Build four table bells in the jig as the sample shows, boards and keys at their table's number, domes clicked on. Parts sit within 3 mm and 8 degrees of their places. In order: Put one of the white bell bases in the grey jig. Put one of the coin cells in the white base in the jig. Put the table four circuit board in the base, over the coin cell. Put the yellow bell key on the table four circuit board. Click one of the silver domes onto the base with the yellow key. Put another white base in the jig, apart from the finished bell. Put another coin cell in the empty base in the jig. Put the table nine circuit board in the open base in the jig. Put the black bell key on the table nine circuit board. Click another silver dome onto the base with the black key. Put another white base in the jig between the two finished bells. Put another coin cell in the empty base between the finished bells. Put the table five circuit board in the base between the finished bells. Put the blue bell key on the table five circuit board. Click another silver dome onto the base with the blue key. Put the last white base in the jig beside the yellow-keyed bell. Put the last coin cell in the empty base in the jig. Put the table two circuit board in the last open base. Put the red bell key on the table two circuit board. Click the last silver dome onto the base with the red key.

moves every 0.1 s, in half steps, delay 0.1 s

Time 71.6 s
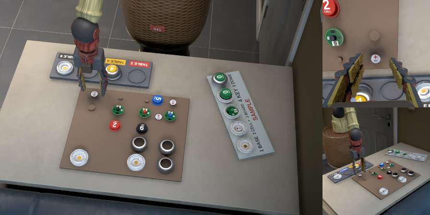C554 R446843522500600500401500513055e475692581

R502518502
R502512502
R500506502
R500502502
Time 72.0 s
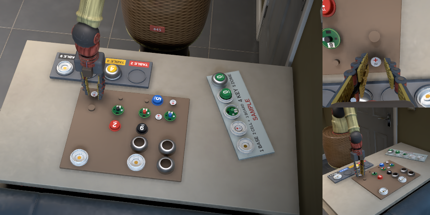C554 R446847522500600501401500513035e474695579

hold
hold
hold
R502496502498500500482
hold
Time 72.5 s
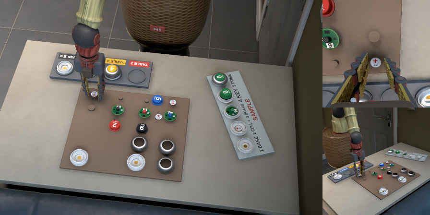C554 R446848522500600500401500513035e474695579

hold
hold
hold
hold
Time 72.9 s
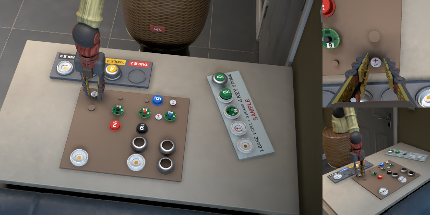C554 R446848522500600500401500513029e474695579

hold
hold
R500498502500500500493
R500498502500500500504
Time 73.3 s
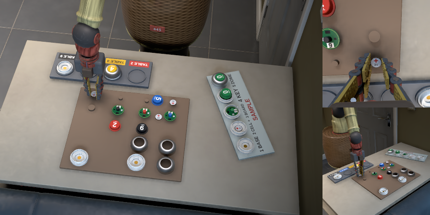C554 R446848522500600500401500513022e474695579

R500492502
R502480502
R498462504
R492442510
R476438528
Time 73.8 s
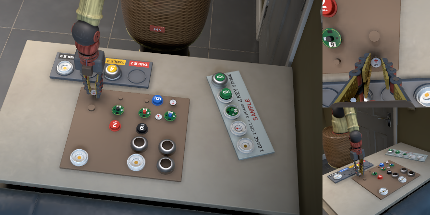C554 R445845522500600500401500513022e475693581

R453444553
R435462571
R425480579
R427494577
